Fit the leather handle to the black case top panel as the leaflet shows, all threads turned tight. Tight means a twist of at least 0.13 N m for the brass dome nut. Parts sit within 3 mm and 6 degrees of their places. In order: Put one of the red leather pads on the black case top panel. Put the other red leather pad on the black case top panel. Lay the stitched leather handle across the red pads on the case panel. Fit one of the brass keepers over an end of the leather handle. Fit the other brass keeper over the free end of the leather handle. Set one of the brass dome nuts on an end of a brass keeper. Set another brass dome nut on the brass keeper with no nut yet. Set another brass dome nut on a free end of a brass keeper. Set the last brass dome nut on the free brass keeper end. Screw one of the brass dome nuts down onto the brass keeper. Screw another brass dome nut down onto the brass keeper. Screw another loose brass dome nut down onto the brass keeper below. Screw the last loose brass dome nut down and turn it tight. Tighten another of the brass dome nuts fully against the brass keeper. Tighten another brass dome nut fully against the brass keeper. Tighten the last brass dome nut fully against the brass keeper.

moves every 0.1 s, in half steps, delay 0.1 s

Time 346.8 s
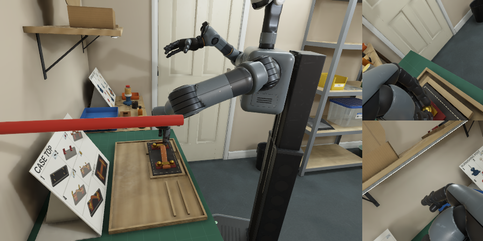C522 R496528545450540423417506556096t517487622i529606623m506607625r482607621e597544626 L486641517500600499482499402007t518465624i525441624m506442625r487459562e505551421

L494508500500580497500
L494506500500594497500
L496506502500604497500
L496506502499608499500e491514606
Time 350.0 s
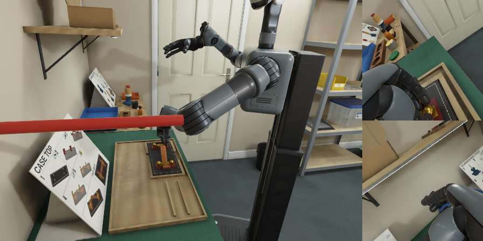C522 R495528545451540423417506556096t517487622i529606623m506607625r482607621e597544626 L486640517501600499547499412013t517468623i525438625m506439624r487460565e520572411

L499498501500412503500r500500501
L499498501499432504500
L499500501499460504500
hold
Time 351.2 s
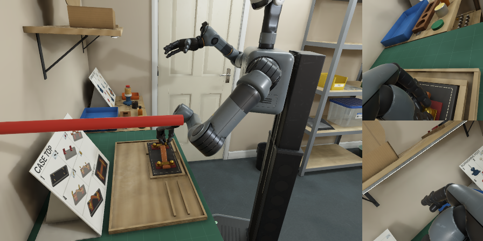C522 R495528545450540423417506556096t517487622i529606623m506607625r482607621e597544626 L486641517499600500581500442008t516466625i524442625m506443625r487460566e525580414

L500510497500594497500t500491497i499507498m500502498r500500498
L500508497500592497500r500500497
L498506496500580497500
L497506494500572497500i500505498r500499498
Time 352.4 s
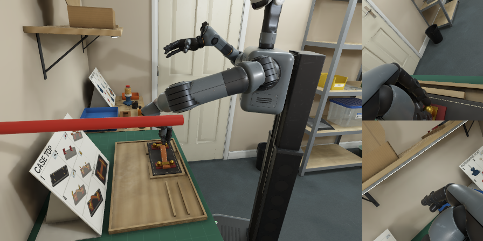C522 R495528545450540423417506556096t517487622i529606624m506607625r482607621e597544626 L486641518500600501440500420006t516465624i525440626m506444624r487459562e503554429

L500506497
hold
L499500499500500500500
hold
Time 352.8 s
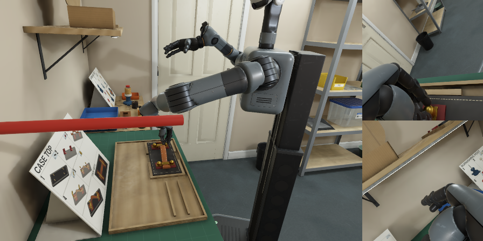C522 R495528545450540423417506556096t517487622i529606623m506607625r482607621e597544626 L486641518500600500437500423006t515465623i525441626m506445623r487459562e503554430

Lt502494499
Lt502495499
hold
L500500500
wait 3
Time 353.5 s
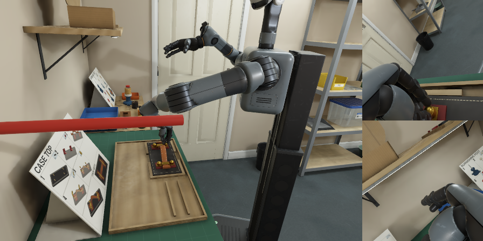C522 R495528545450540423417506556096t517487622i529606623m506607625r482607621e597544626 L486640518500600500437500423005t515464623i524441626m506445623r487459562e503554430

L499504499t501497499i500505498
L500506497t500499500i500501500
L500508494t500501500i500499500m500499500
Lt500502500i500499500m500498500
L500508497497500500500t500503500i500498500m500497500
Lt500503500i500498500m500497500
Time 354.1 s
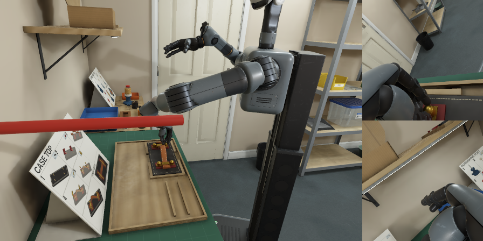C522 R495528545450540423417506556096t517487622i529606623m506607625r482607621e597544626 L486641517500600500437500423009t515466624i525438626m506443623r487459562e503554430

Lt501506500i501494499m500493501r500500501
Lt502506500i500496498m500495501r500501503
Lt502506500i500498498r500501504
Lt502504500i500501499
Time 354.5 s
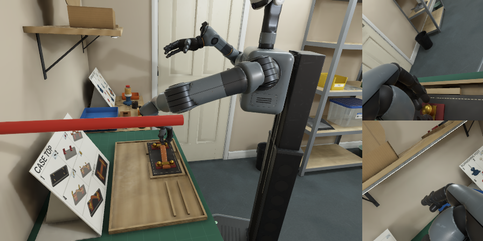C522 R495528545451540423417506556096t517487622i529606623m506607625r482607621e597544626 L486641517500600499437499423019t516471623i525434624m506437624r487460565e503554430

Li500502500r500500502
L501498499
L501494499t501502501
L500486500t500499501m500499500
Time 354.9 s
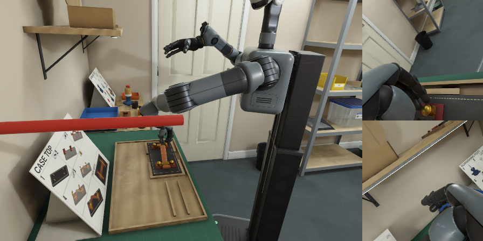C522 R495528545451540423417506556096t517487622i529606623m506607625r482607621e597544626 L486641517500600499437499423021t518473623i525436624m506437624r487460566e503554429

L499476501t499497500
L500464500
L500456500
L501452501t500499500
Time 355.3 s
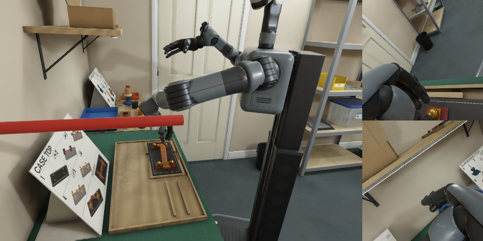C522 R495528545451540423417506556096t517487622i529606623m506607625r482607621e597544626 L486634517500600499437499423018t517471623i525436624m506436624r487460566e503550427

L500454500e495474493
L500464500e496476496
L500478500
L500490500
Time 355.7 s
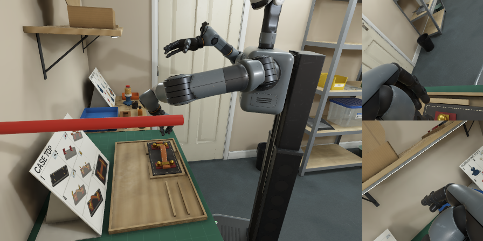C522 R495528545451540423417506556096t517487622i529606623m506607625r482607621e597544626 L486626517500600499437499423018t517470623i525436624m506436624r487460566e502546426

hold
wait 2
Lt500503501i500496502m500502499
Lt500514502i502484503m500512489
Lt500529501i503470501m500520472
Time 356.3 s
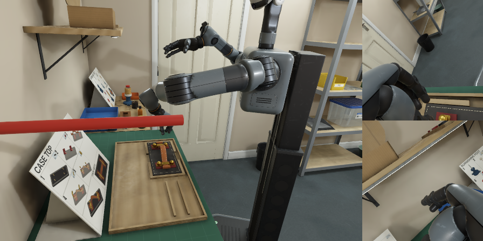C522 R495528545451540423417506556096t517487622i529606623m506607625r482607621e597544626 L486625517500600499437499423023t517474625i526430627m506441621r487460566e502545426

Lt500536498i503466498m500515463
Lt500529496i502475496m500506465
Li501488497m500500480
Lm500501491
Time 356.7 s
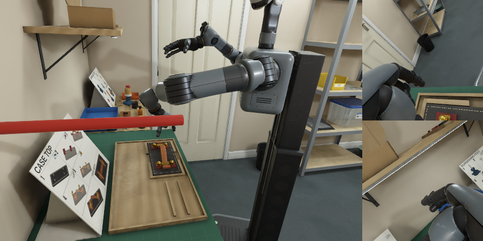C522 R495528545451540423417506556096t517487622i529606623m506607625r482607621e597544626 L486625517500600499437499423069t517511622i529396624m506455578r487460566e502545426

Lm500501497
hold
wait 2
L500492500500492500500t500490502i499508501
L500484500501484499500t500484502i498513501
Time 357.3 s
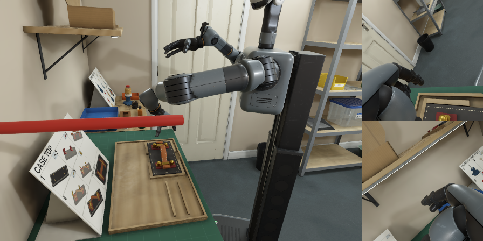C522 R495528545451540423417506556096t517487622i529606623m506607625r482607621e597544626 L486625517500600499437499422070t517512622i529395624m506456575r487460566e502545425

L499484499503470500500t500483502i498515501
L499492499501454501500t500487500i499513500
L500508497500440500500t500488500i499513500e510476466
L497520497501432501500t500486500i499512500e510476468
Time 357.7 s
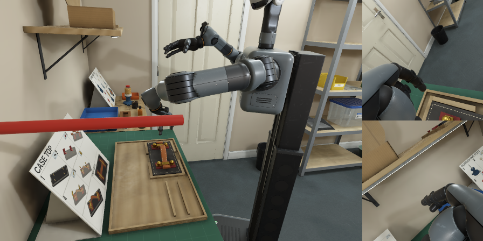C522 R495528545451540423417506556096t517487622i529606623m506607625r482607621e597544626 L486623517500600500461500408042t517493624i527414625m506456575r487460566e504541418

L499522499504434501500t500487500i499512500
L504520501504440501500t500491500i499512500
L506518503504442501500t500493500i499512500e533574462
L503522500504438501500t500493500i499505500e549612458
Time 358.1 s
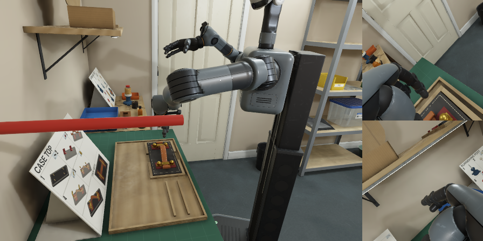C522 R495528545451540423417506556096t517487622i529606623m506607625r482607621e597544626 L486627517500600502508502400020t517479624i526429625m506456575r487460566e508546412

L499524499503430503500t500502500e554614471
L499520499502434504500t501496499i500506499m500500499r500500499
L499516501502448504500t500499500i500502500m500499500r500500501
L499518501502464504500t500497499i500502499m500499500r500500501
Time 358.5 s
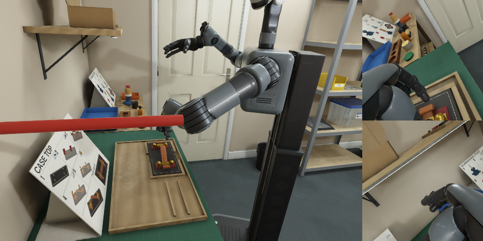C522 R495528545451540423417506556096t517487622i529606623m506607625r482607621e597544626 L486632517499600503553504416013t517476623i525436625m506456575r487460566e518566408

L499520501500478503500t500491498i499507498m500500498r500500499
L500514500t500499500i500499500m500501500r500500499
Lt501496500i500503500m500501499
Lt501492499i500507498m500500497r500500497
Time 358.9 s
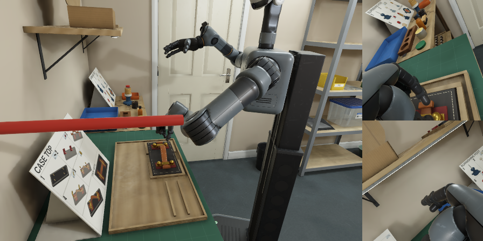C522 R495528545451540423417506556096t517487622i529606624m506607625r482607621e597544626 L486635517497600504565505424007t517471623i525438624m506456574r487460566e520571409

Lt500501500i500499500m500500501r500500501
L500500500t499504501i500494501
Rt514509503i501506498m500502500
Rt545535499i502515493m500514497r499506498 Li500497501
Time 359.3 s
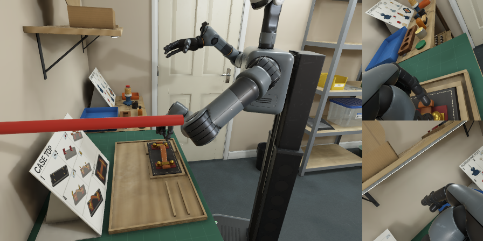C522 R495528545451540423417506556096t517487622i529606623m506607625r482607621e597544626 L486635517497600504564505424008t517471623i525437624m506457575r487460566e520571409

Rt559565482i503529481m500527492r498516493
Rt541585462i503529478m500536483r497530483
Rt502582454i503524478m500529481
Rt482553469i501511488m500514489
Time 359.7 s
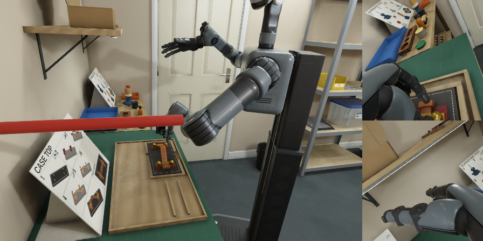C522 R495528545451540423417506556058t583563597i532634606m506641613r480631610e597544626 L486635517497600504564505424010t517472624i525436625m506457575r487460567e520571409

Rt482523487m500507493r499506494
Rt494503501i499493507m500497503r500503497
Rt495489509i496467523m500466519r502483511
Rt488475513i493436526m500415511r506437517
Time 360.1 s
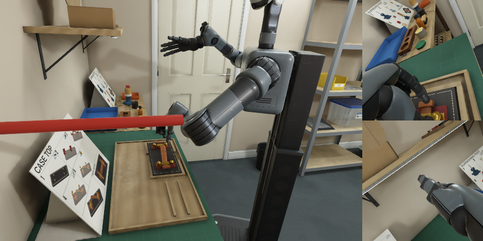C522 R495528545450540423417506556026t565598577i532634606m506647607r479639602e597544626 L486635517497600503564505424010t517472624i525436625m506457575r487460567e520571409

Rt474464508i493426515m500406474r508408486
Rt462457494i494442501m500437454r506425453
Rt472462488i497467495m500477464
Rt479468477i498482496m500495488
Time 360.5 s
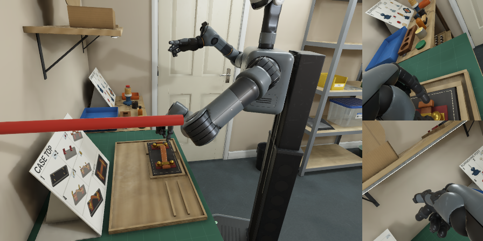C522 R495528545451540423417506556000t544573607i525563628m506547585r487542582e597544626 L486635517497600503564505424010t517472624i525436625m506457575r487460567e520571409

Rt484473475i499488496m500498494r500499493
Rt484473476i499491496r500500496
R501500499i499493496
R503498494496498499500t491467500i501508501
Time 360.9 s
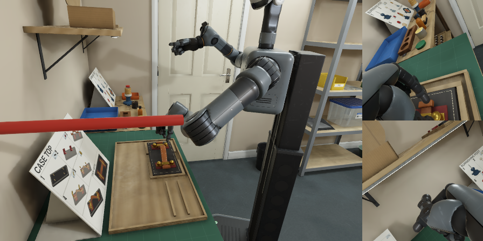C522 R495528545451540423417506556000t535570580i522534616m506544576r487540568e597544626 L486635517497600503564505424010t517472624i525436625m506457575r487460567e520571409

R504496487491494497500t493477506i502521509
R506492481486490498500t493479506i502521510
R509488476481486496500t493479507i502523511e497512500
R513484471477484495500t494479507i502520510e497512500
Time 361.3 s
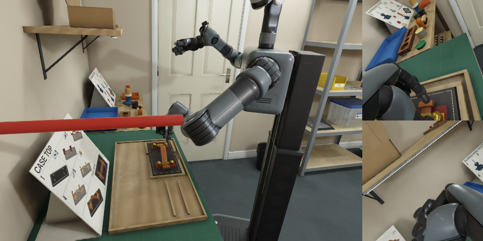C522 R496527542456534417415512551000t535565579i522521604m506544575r487540567e596546626 L486635517497600503564505424010t517472624i525436625m506457575r487460567e520571409

R514476470472482495500t494478508i502524513e491518497
R516468468464478494500i502527515e490522496
R516460468459476494500t494478509i502530518e490524496
R516452474454478493500t494479508i502530519e486528495
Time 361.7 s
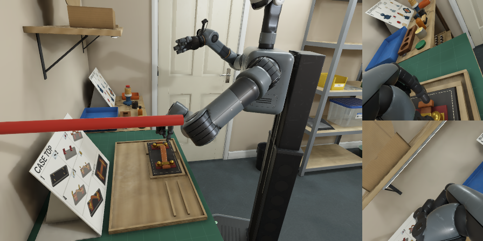C522 R500520534470515406409526533000t535565579i522518597m506544575r487540567e593550625 L486635517497600503564505424010t517472624i525436625m506457575r487460567e520571409

R515442481449478493500t494478509e483530492
R510432490443478494500t494479508i502524517e483532492
R503428503439478492500t494478509i502527518e475534488
R494426519434480488500t494479508i502524517e475538488
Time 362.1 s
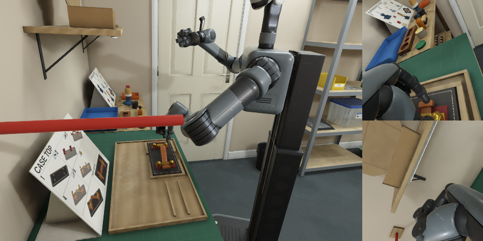C522 R503505531486477404408538505000t535564579i522518597m506544575r487540567e589556623 L486635517497600503564505424010t517472624i525436625m506457575r487460567e520571409

R482428535430484487500t494479509i502527519e475538485
R467434551427488484500t494479508i502524518e474538484
R450448563426490477500t494479509i502527519e471538481
R433466572425494472500t494479508i502524517e470536480
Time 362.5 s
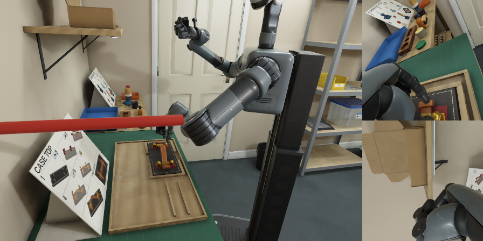C522 R498488541490432427414543472000t535564579i522518597m506544575r487540567e583563620 L486635517497600503564505424010t517472624i525436625m506457575r487460567e520571409

R415492577426496465500t493479509i502526518e469536477
R399520573428498457500t494479508i502524517e466536474
R389550564432498450500t493479509i502526518
R381582546438496443500t494479508i502524517
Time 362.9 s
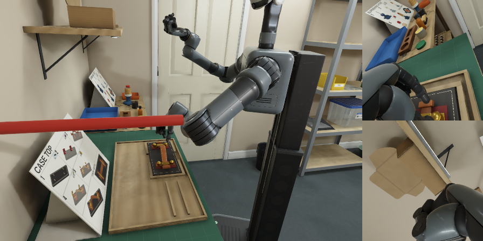C522 R478487558468410471428543446000t535564579i522518596m506544575r487540567e576571615 L486635517497600503564505424010t517472624i525436625m506457575r487460567e520571409

R379612524442494436500t493479509i502527519e465528470
R385638497449492431500t493479508i502524518e465530467
R400662475462494424500t493479509i502527519e466526469
R423662486479504423500t493479508i502524518e475522474
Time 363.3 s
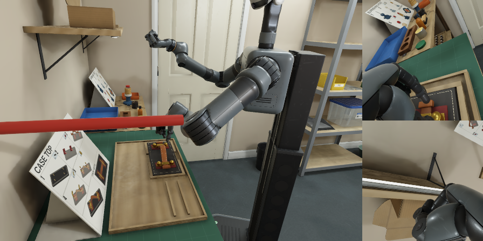C522 R450514563428430502453546424000t535564579i522518596m506544575r487540567e568577608 L486635517497600503564505424010t517472624i525436625m506457575r487460567e520571409

R455646505497512429500t493479509i502526519e486516479
R479634516507512433500t493479508i502524517e491514483
R492638512504504430500t493479509i502526518e487514482
R488646495480498424500t493479508i502524517e475512474
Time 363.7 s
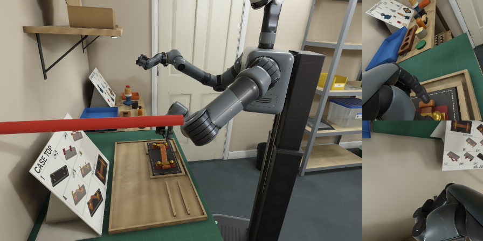C522 R441549563403476509477563426000t535564580i522518596m506544575r487540567e566581603 L486635517497600503564505424010t517472624i525436625m506457575r487460567e520571409

R479644475453498421500t493479509i502527519e461510466
R477638463435502420500t493479508i502524518e455510458
R480630463426514426500t493479509i502526519
R485620467429526432500t493479508i502524518
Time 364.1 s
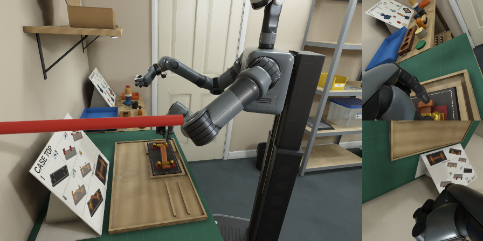C522 R437582557407536505508534406000t535564580i522518596m506544575r487540567e558584594 L485635517497600503564505424010t517472624i525436625m506457575r487460567e520571409

R494612465434530436500t493479509i502526518
R501602457440528439500t493479508i502524517
R507592452446524444500t493479509i502526518
R511580450453522448500t493479508i502524518
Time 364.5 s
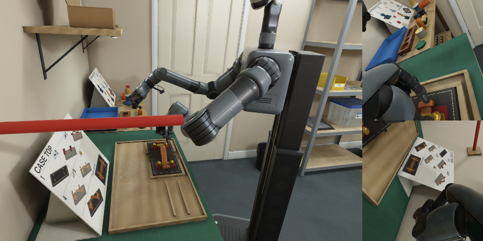C522 R437608548436576494491485402000t535564580i522518596m506544575r487540567e553588583 L486635517497600503564505424010t517472624i525436625m506457575r487460567e520571409

R514570450458518451500t493479509i502526519
R515558451463516458500t493479508i502524518
R517548455469514463500t493479509i502526519
R515538460475510468500t493479508i502524517
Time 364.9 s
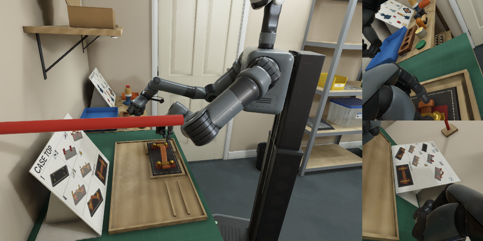C522 R441623537464590475469463413000t535564580i522518596m506544575r487540567e551590576 L486635517497600503564505424010t517472624i525436625m506457575r487460567e520571409

R511528467481508474500t493479509i502526518
R509520476485506481500t493479508i502524517
R508512486491504489500t493479509i502526519
R504506493t493479508i502524518
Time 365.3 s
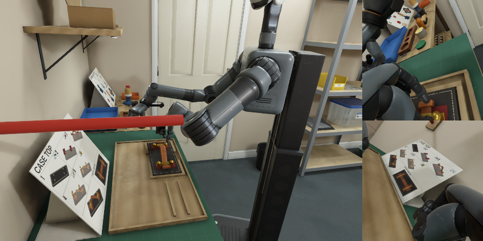C522 R444629530479591464457458420000t535564580i522518596m506544575r487540567e550591572 L486635517497600503564505424010t517472624i525436625m506457575r487460567e520571409

R501502499499500499500t493479509i502526519
Rt493479508i502524518
Rt493479509i502526519
Rt493479508i502524517
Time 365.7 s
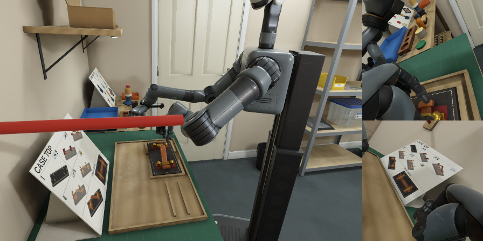C522 R444629529480591463456458421000t535564580i522518597m506544575r487540567e550591572 L486635517497600503564505424010t517472624i525436625m506457575r487460567e520571409

R500504500t493479509i502526518
R500516500t493479508i502524517
R500530500t493479509i502526519
R500542500t493479508i502524518
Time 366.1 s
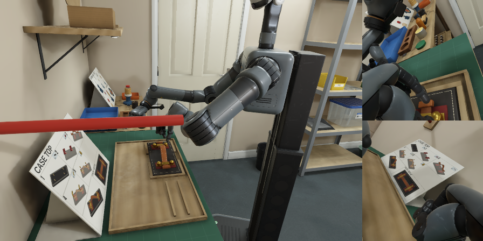C522 R444633529480591463456458421000t535564580i522518596m506544575r487540567e549591572 L486635517497600503564505424010t517472624i525436625m506457575r487460567e520571409

R500546500t493479509i502526519
R501544499t493479508i502524518e492494500
R501538501t493479509i502526519e492492506
R501530501t493479508i502524518
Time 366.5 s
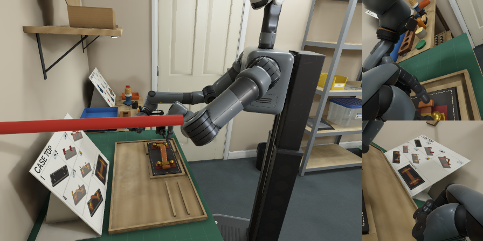C522 R444643529480591463456458421000t535564580i522518596m506544575r487540567e547589571 L486635517497600503564505424010t517472624i525436625m506457575r487460567e520571409

R500518500t493479509i502526518
Rt493479508i502524517
Rt493479509i502526518
Rt493479508i502524518
Rt493479509i502526519
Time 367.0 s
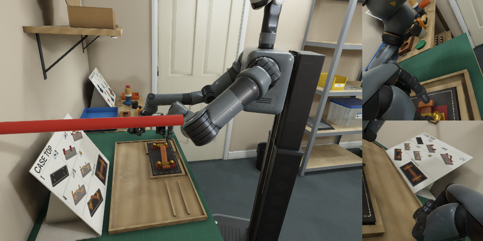C522 R444645529479591463456458421000t535564580i522518596m506544575r487540567e547589570 L486635517497600504564505424010t517472624i525436625m506457575r487460567e520571409

R500504500t493479508i502524518
R500510500t493479509i502526519
R501512499t493479508i502524517
R500512500t493479509i502526518
R500512500t493479508i502524517
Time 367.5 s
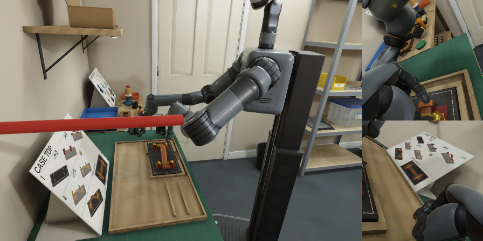C522 R444647529480591463456458421000t535564580i522518596m506544575r487540567e546589569 L486635517497600503564505424010t517472624i525436625m506457575r487460567e520571409

R500514500t493479509i502526519
R500510500t493479508i502524518
Rt493479509i502526519
Rt493479508i502524517
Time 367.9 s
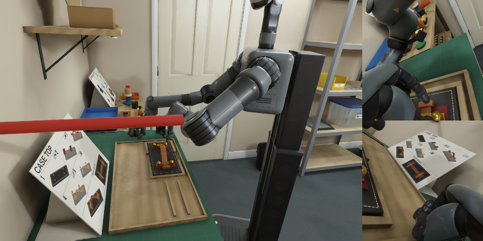C522 R444649529480591463456458421000t535564580i522518596m506544575r487540567e545588569 L486635517497600503564505424010t517472624i525436625m506457575r487460567e520571409

Rt493479509i502526518
Rt493479508i502524517
R501502501t493479509i502526519
R501506501t493479508i502524518 L500502500
R500508500t493479509i502526519 L500510500
R499508499t493479508i502524518 L500522500
R500508500t493479509i502526519 L500528500
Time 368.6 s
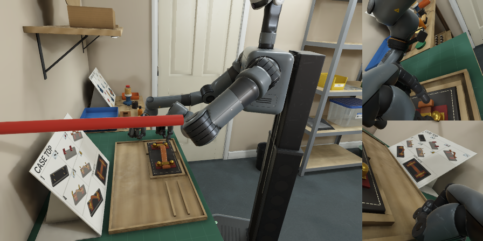C522 R444651529480591463456458421000t535564580i522518596m506544575r487540567e544588568 L485636517497600503564505424010t517472624i525436625m506457575r487460567e521572410

R500510500t493479508i502524517 L501524499
R500510500t493479509i502526518 L501514499
R500506500t493479508i502524517
R501506501t493479509i502531522
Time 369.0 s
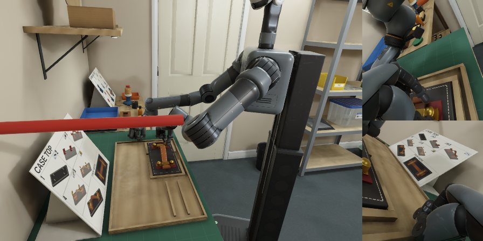C522 R444652529479591463456457421000t535564580i522518595m506544575r487540567e543587567 L486641517497600503564505424010t517472624i525436625m506457575r487460567e521574410

Rt493479508i502533522
Rt493479509i503540524
Rt493479508i503538523 L497502500
Rt493479509i503542524 L499502499
Rt493480508i503541524 L499504499
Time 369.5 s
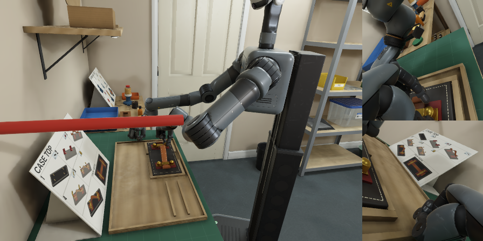C522 R444652529480591463456458421000t535564580i522518596m506544575r487540567e543587567 L486641517497600503564505424010t517472624i525436625m506457575r487460567e522574410

Rt493479509i504545525 L499506499
Rt493479508i503543525 L500508500
Rt493479509i504547525 L500508500
Rt493480508i504546525
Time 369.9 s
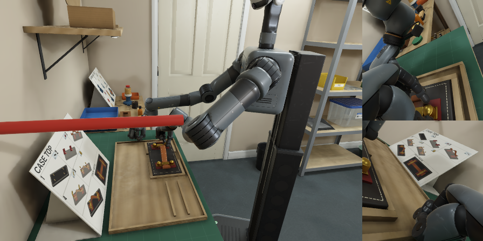C522 R444652529480591463456458421000t535564580i522518596m506544575r487540567e543587567 L486642517497600503564505424010t517472624i525436625m506457575r487460567e522575410

Rt493479509i504550525 L499502501
Rt493479508i504548525
Rt493479509i504552526
Rt493480508i504551526 L499500499
Rt493479509i504555526 Lt500494500i499504500
Rt493480508i504553526
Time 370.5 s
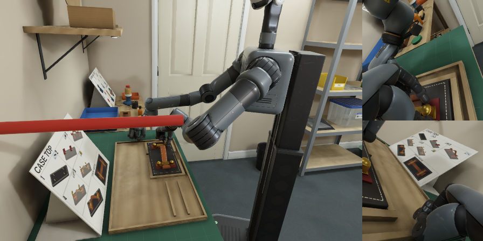C522 R444652529480591463456458421000t535564580i522518596m506544575r487540567e543587567 L486643517497600503564505424010t517472624i525436625m506457575r487460567e522575410

Rt493479509i505557526 Lt500494500i499505500
Rt493480508i505556526 Lt501495499i500505499
Rt493479509i505560526 Lt502483494i499516494m500500497r500500498
Rt493479508i505558526 Lt504473489i498525488r500500497
Rt493479509i505561526 Lt504470486i498528485m500500497
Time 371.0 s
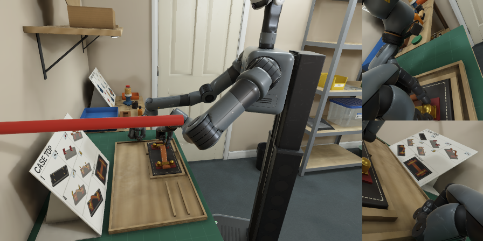C522 R444652529480591463456458421000t535564580i522518596m506544575r487540567e543587567 L486643517497600503564505424003t516467623i525440625m506456573r487460565e522575410

Rt493480508i505558526 Lt505469487i498529485m500500497r500500497
Rt493479509i505561526 Lt505470487m500500497r500500497
Rt493479508i505558526 Lt506470487m500500497r500500497
Rt493479509i505561526 Lm500500497r500500497
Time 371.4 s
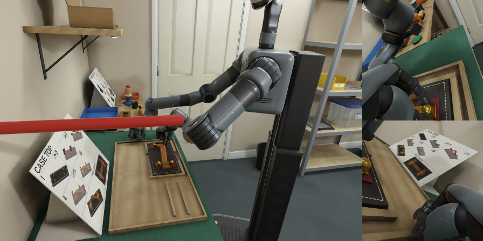C522 R444652529480591463456458421000t535564580i522518596m506544575r487540567e543587567 L486643517497600503565505424002t514467623i525440624m506456569r487460561e522575410

Rt493480508i505558526
Rt493479509i505561525 Lt507470487m500500497r500499497
Rt493480508i505558525
Rt493479509i505561525
